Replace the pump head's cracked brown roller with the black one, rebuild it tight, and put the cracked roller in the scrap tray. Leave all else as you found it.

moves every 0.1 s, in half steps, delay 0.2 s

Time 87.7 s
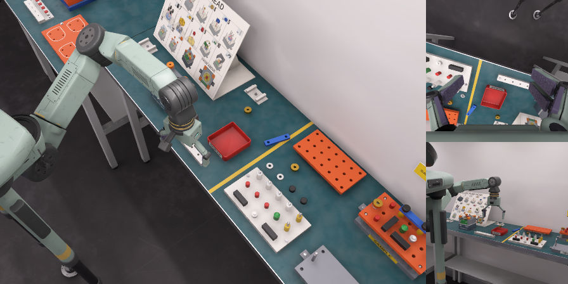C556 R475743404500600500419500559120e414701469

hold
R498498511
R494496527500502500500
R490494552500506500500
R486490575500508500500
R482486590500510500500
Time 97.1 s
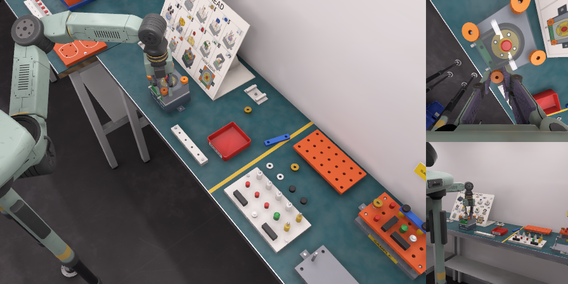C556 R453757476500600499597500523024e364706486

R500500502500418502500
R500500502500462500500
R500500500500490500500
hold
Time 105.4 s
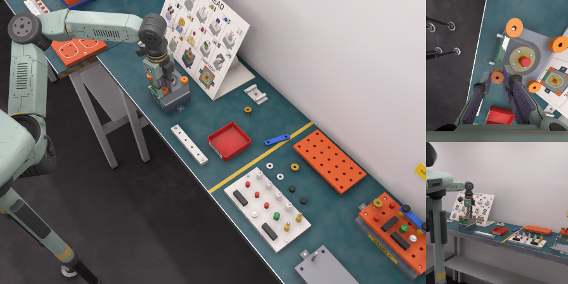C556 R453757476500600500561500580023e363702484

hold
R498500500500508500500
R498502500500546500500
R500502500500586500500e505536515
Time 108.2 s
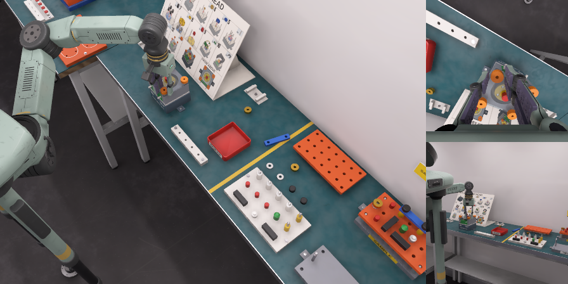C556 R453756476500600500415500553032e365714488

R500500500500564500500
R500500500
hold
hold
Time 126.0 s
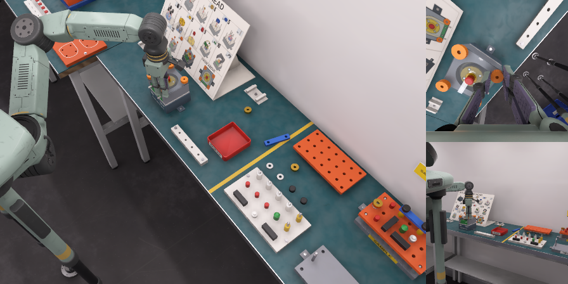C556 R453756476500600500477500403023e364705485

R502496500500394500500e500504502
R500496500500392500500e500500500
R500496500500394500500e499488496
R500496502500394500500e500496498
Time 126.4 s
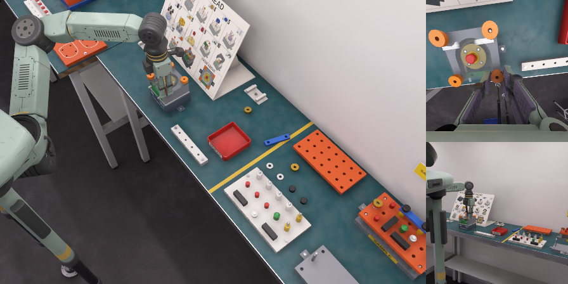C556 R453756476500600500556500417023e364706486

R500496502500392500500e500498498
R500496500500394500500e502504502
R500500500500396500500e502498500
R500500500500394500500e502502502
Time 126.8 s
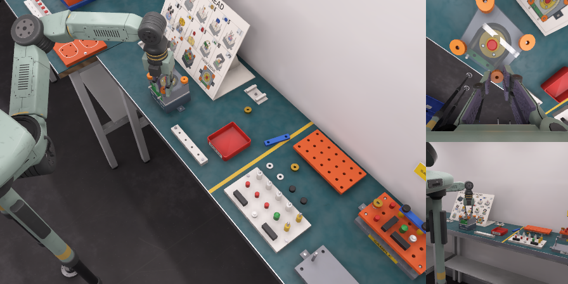C556 R453755476500600499599500484023e364705485

R500500500500394502500
R500500500500402500500e498476488
R500500500500438500500
hold
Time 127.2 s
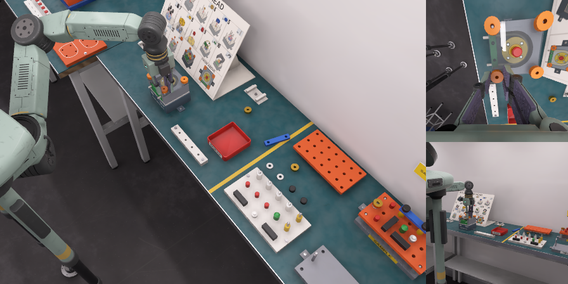C556 R453755476500600500580500560023e364704485

hold
R500500500500500500500
R500496500500500500508
R500480500
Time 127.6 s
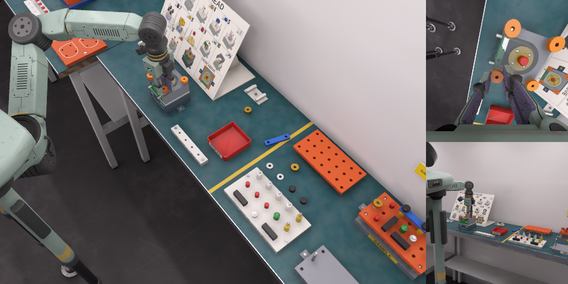C556 R453755476500600500561500579023e363702484

R502464498500506500500
R516456485500534500500
R534460472500566500500
R554480457500586500500
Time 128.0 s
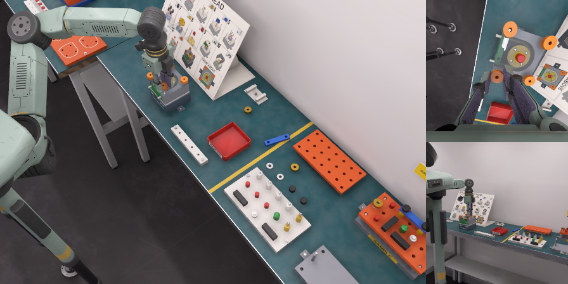C556 R454750475500600500565500576024e364700483

R566500447500598500500
R557526452502600500500
R545548462500604500500e557554513
R525570480500600498500e531568519
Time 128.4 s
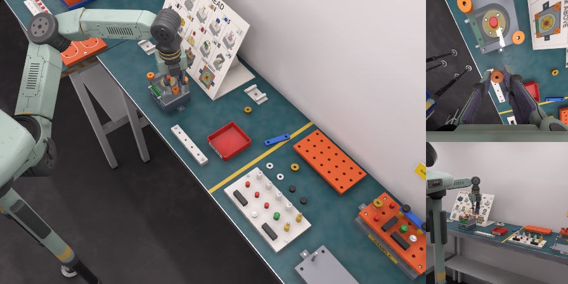C556 R466747466500600500598500519024e377703484

R511588490500600498500
R502594498500598498500
R500588500500588500500
R500578500500558500500
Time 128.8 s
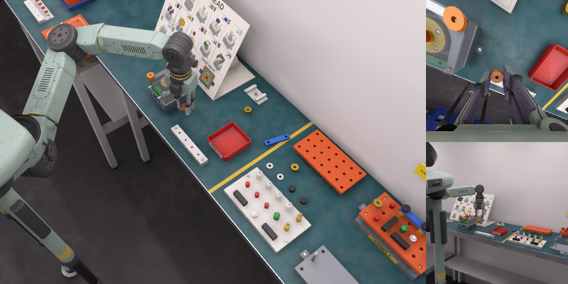C556 R470764462500600500584500445024e385716487

R500560498500524500500
R498538500
R500524500
R500510500500500498500
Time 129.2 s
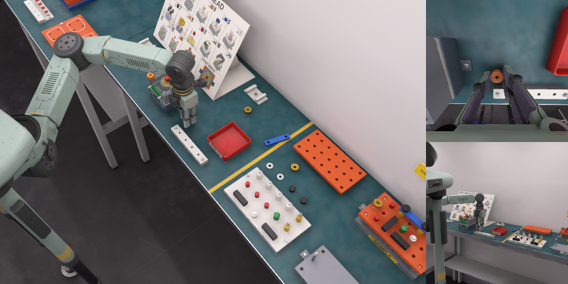C556 R470779462499600500559500419024e385727489

hold
hold
hold
R500502500500500500514
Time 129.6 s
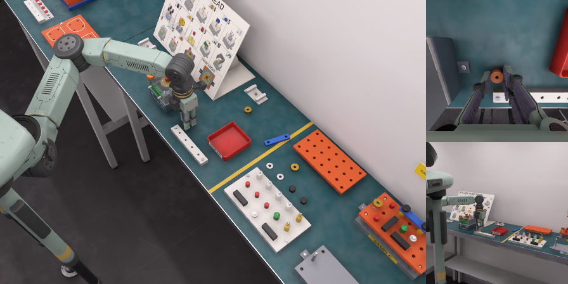C556 R470781462501600500559500419024e385728490

hold
hold
hold
hold
hold
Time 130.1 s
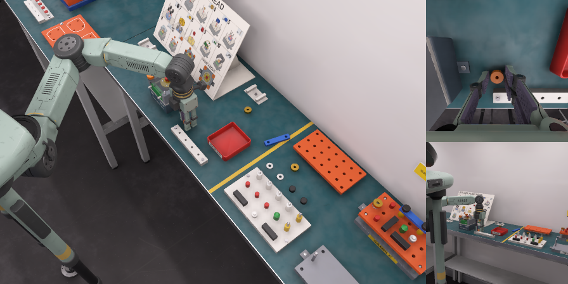C556 R470781462500600500559500419036e385729490

R500490500
R500472500
R500448502500520500500
R500428502500558502500
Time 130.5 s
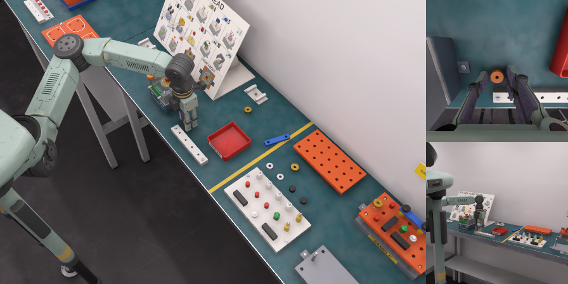C556 R470780462500600500559500419038e385728490

R500416502500586502500e504448489
R499414504500598500500e498438486
R496420511500604500500e494444487
R493432519500604500500e495472493
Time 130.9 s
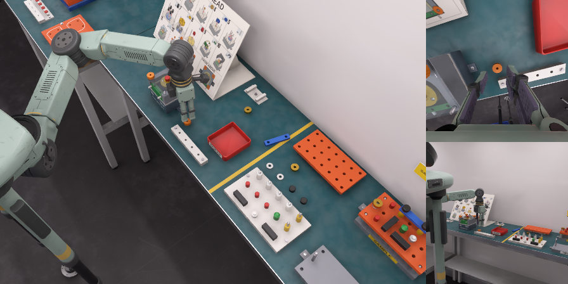C556 R470766462500600500525500403038e385721488

R491442532500604500500e487474494
R487456545500602500500e483480497
R483468555500602500500e485502505
R480478564500602500500e478498504
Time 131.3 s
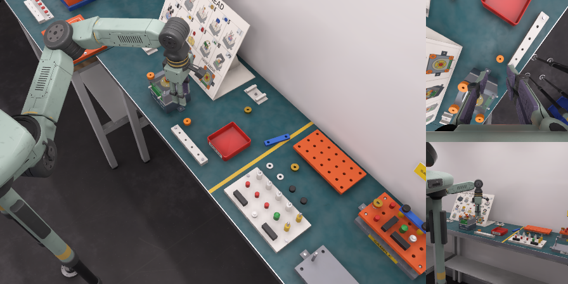C556 R469750466500600500448500414038e383712486

R478490575500600500500e472496503
R475496581502602500500
R473500585502602500500
R473502585500600500500e483516507
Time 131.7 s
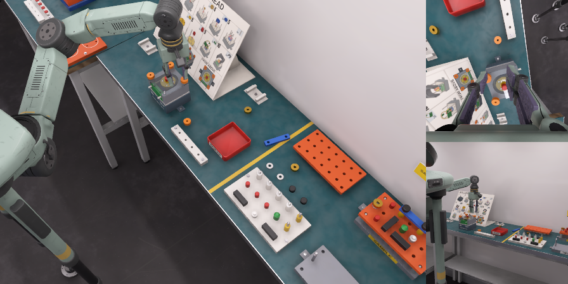C556 R465745481500600499403500475038e378711487

R476506577500596500500e475480496
R479516568502600500500e475480496
R485530547502586500500e486510504
R494548523502552500500e491528509
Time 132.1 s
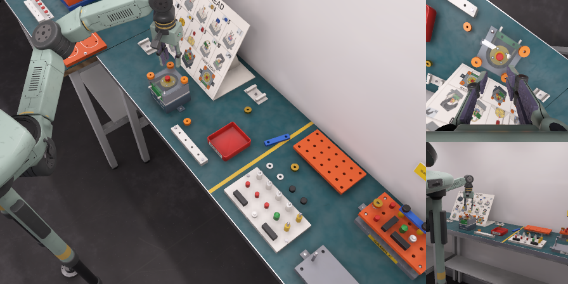C556 R459745499500600499413501549038e374713488

R499550506502526500500
R500538500
R500522498
R500510500
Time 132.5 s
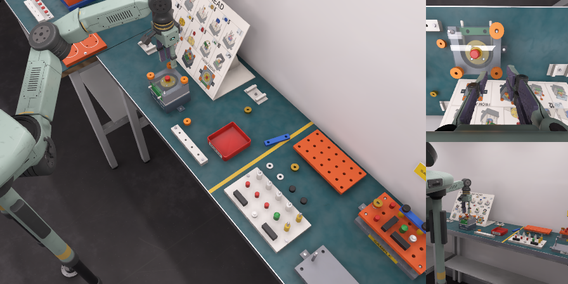C556 R457754505500600500443500582038e371716489

hold
hold
hold
hold
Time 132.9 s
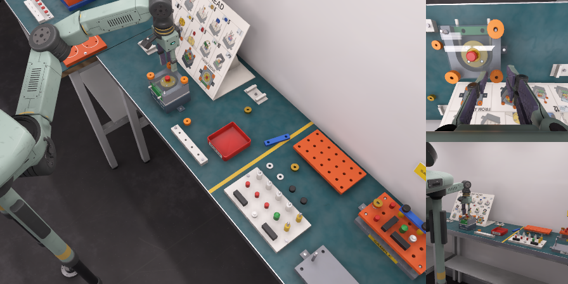C556 R457757505500600500443500582038e370718490

R500500500500500500476
hold
hold
hold
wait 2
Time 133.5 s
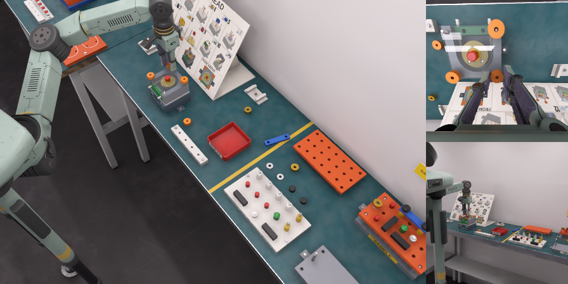C556 R457757505500600500443500582024e370718490

hold
hold
R498500502500478500500
R498500502500436500500
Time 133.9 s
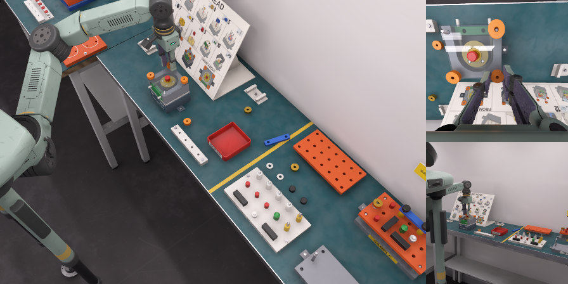C556 R457757505500600500443500582023e370718490

R498500502500406500500
R498500500500392500500
R498500500500390500500
R498500500500392500500
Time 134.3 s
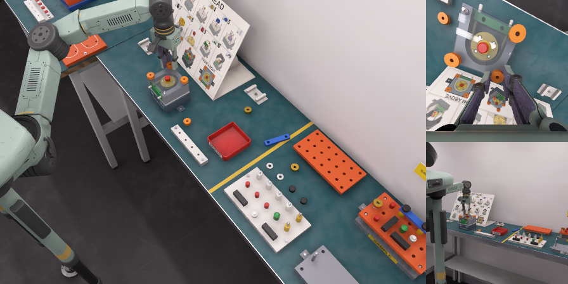C556 R457757505500600500410500543023e370716489

R498500500500392500500
R498500500500392500500
R498500500498394500500
R500500500498394500500
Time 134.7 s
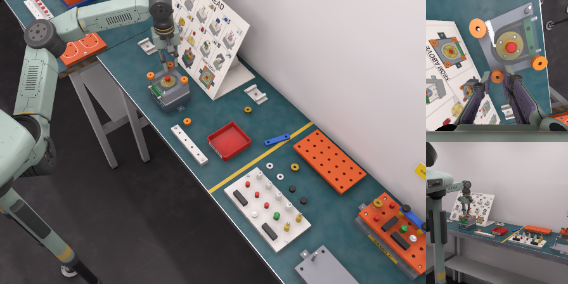C556 R457757505500600500407500463023e369712488

R500500500500392500500
R500500500500394502500
R500500500498394500500
R500500500500392500500e500496498
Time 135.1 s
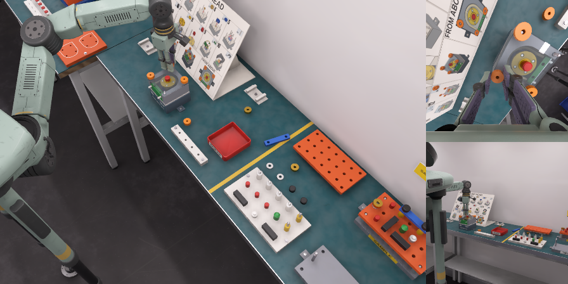C556 R457757505500600500463500407023e369708486

R500500500500392500500
R502500500500396500500e498502500
R502500500500394500500e501508504
R502500500500392500500
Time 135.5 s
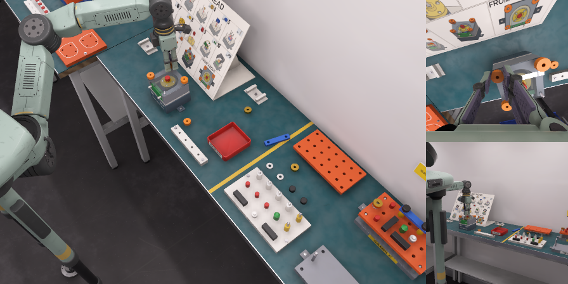C556 R456757505500600500542500409023e369705485

R502500500500394500500e500502500
R502500502500394500500
R502500502500394500500e502500500
R502500502500394500500e501510504
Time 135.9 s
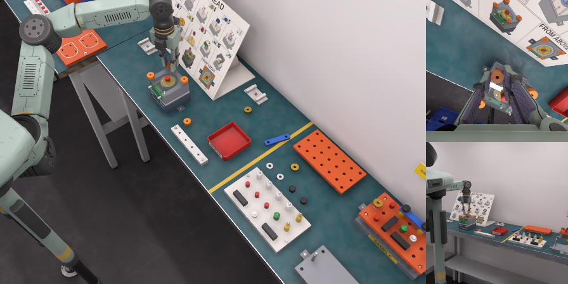C556 R456757505500600500595500469023e369706486

R502500502500396500500
R502500502500394500500e499492496
R500500502500392500500e500504502
R500500502500394500500
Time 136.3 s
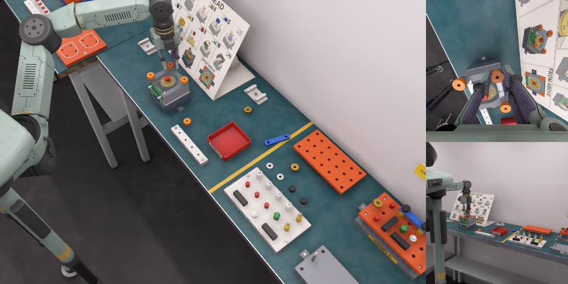C556 R457757505500600500588500547023e369705486

R500500502500414500500
R500500502500458500500
R500500502500488500500
hold
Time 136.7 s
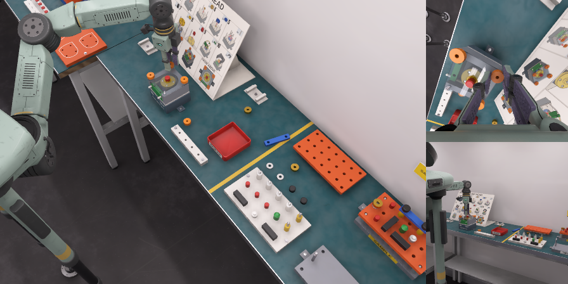C556 R457757505500600500538500593023e369704485

hold
R500500502500502500510
R500500502500502500509
hold
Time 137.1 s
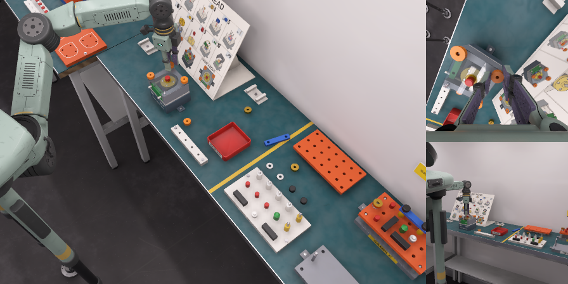C556 R457757505500600500536500593023e369703485

hold
R500500500500520500500
R500500500500562500500
R500500500500594500500
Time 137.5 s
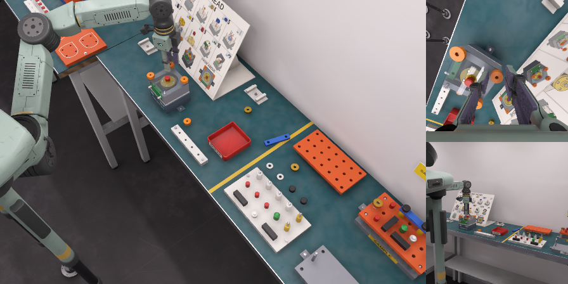C556 R457757505500600500538500592032e369703485

R500500500500604500500e502530512
R500502500500608500500
R500502500502608500500
R500500500502606500500
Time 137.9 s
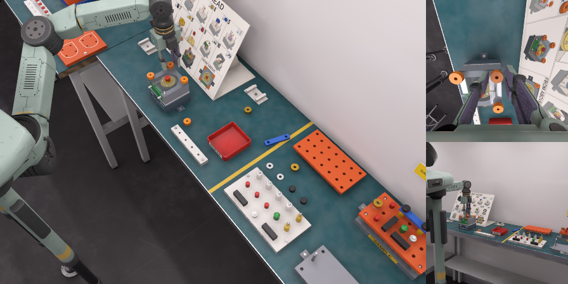C556 R457757505500600499589500546032e369708487

R500500500500604500500
R500500500500606500500
R500500500500608500500
R500500500500608500500
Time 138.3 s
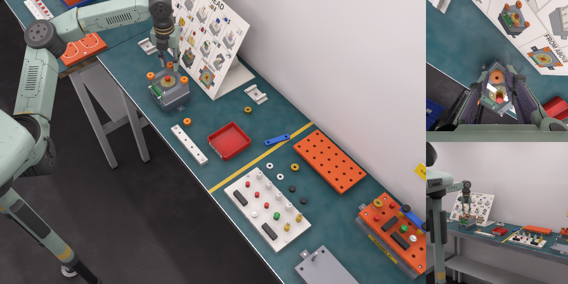C556 R457757505500600500594500467032e369713488

R500500500500608500500
R500500500500608500500e500494498
R500500500502608500500
R500500500502606500500
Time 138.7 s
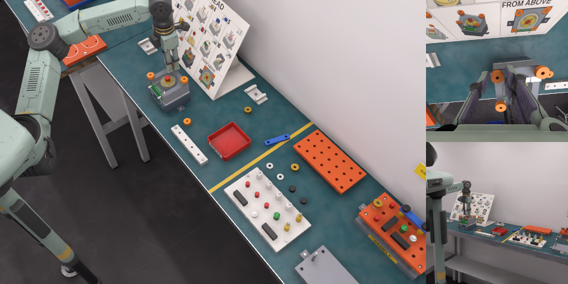C556 R457757505500600499540499408032e370716489

R500502500500608500500e502506502
R500500500500604500500e500492498
R500498500500606500500
R500500500500608500500
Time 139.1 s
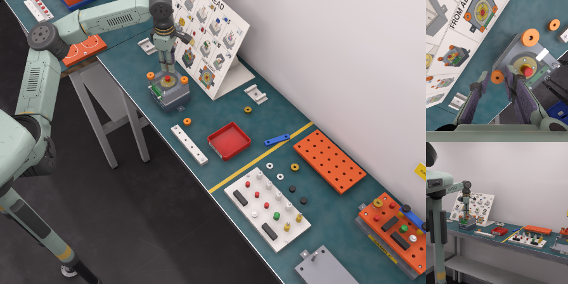C556 R457757505500600500461500408032e370716489

R500502500500608500500e498502500
R500500500500606500500e497484496
R500498500500606500500
R500500500500604500500
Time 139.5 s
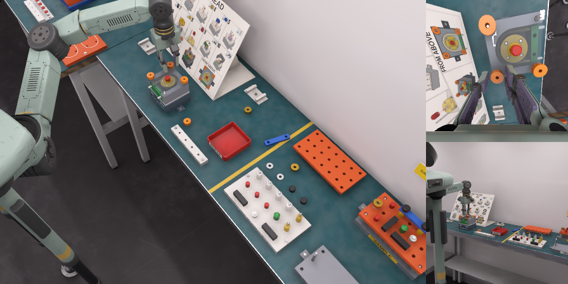C556 R457757505500600500406500466032e370716489

R500502500500606500500e502506502
R500500500500606500500e499488496
R500498500500608500500
R500500500500586500500
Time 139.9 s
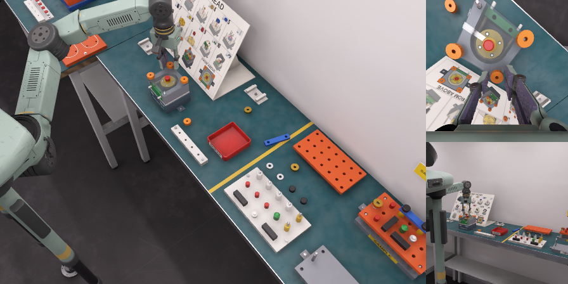C556 R457757505500600500411500545032e370716489

R500502500500544500500
R500500500
hold
hold
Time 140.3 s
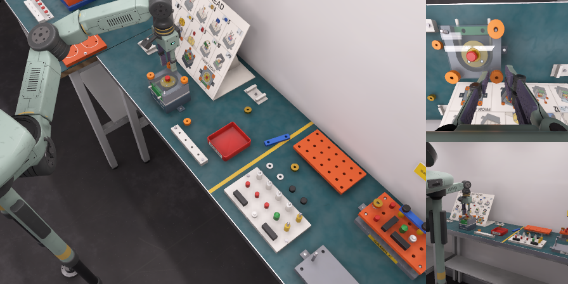C556 R457757505500600500443500582032e370717489

R500500500500500500482
hold
hold
hold
hold
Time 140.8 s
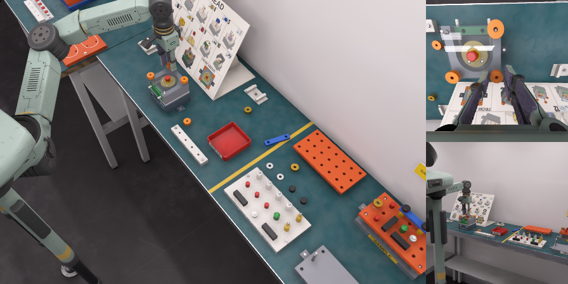C556 R457757505500600500443500582027e370717489

hold
hold
hold
R498500500500478500500
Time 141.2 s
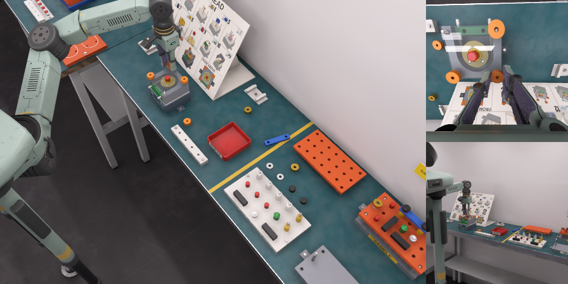C556 R457757505500600500443500582023e370717489

R498500502500436500500
R498500502500404500500
R498500500500394500500
R498500500500390500500
